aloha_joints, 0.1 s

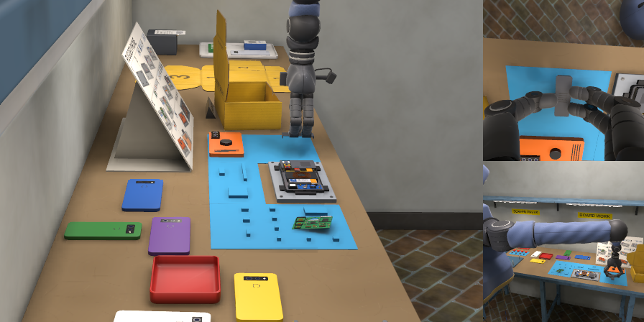R joints 96 59 -119 79 -67 8 6, 781 -630 40, 0 1 -100, -26 96 1, 16, tips 0 -21 158, 15 18 160, -15 18 160. Torso joints 743. Base. Camera 514 1228 622, 20 -92 -33, -97 -22 3
[1.682, 1.029, -2.085, 1.380, -1.168, 0.138, 0.097, 0.11, 0.000, -0.021, 0.158, 0.015, 0.018, 0.160, -0.015, 0.018, 0.160, 0.743, 0.000, 0.000, 0.000]

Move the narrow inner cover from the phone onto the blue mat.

[1.655, 1.025, -2.093, 1.331, -1.136, 0.141, 0.051, 0.01, 0.000, -0.018, 0.157, 0.015, 0.016, 0.160, -0.015, 0.016, 0.159, 0.744, 0.000, 0.000, 0.000]
